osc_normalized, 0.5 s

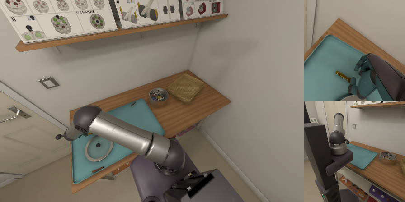R 555 414 911, 0 0 -100, 98 -19 0, 10, tips 17 29 107, 18 65 107, 7 43 75, -10 40 66, -21 39 60. Base. Camera 10 120 1704, 56 -31 -77, -48 -88 0

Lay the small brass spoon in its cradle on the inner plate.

[0.001, 0.000, -0.281, 0.000, 0.000, 0.000, 0.79, 0.000, 0.000, 0.000, 0.000, 0.000, 0.000, 0.000, 0.000, 0.000, 0.000, 0.000, 0.000, 0.000, 0.000, 0.000, 0.000, 0.000, 0.000]
